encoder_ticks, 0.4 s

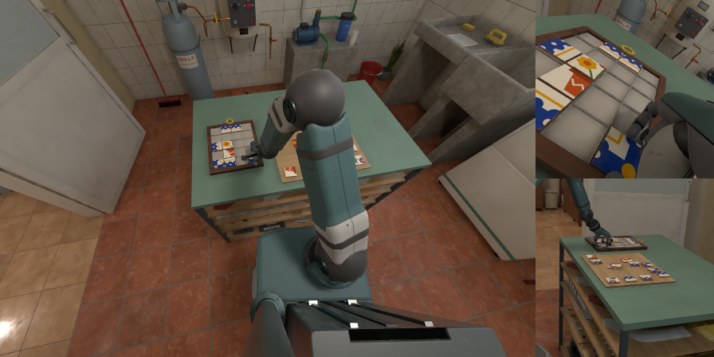R joints -24 35 122 -15 19, 528 236 17, -3 20 -98, 99 16 0, 30, tips 16 17 108, 16 79 111, 7 45 63. Torso joints 608. Base. Camera 6 172 723, 50 -1 -87, -2 -100 0
1775,2444,3435,1874,2263,30,16,17,108,16,79,111,7,45,63,608,0,0,2048

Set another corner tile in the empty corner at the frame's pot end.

1778,2438,3435,1881,2262,33,15,16,108,15,81,112,7,45,63,608,0,0,2048
